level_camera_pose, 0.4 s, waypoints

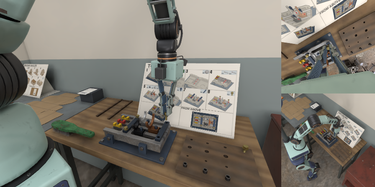R 83 246 487, -1 100 1, 76 1 -64, 12. Base. Camera 360, -2 34 94, 100 6 0
R521561372499600501576501436012 B500500500

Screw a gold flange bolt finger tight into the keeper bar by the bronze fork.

R521564372499600500576501435007
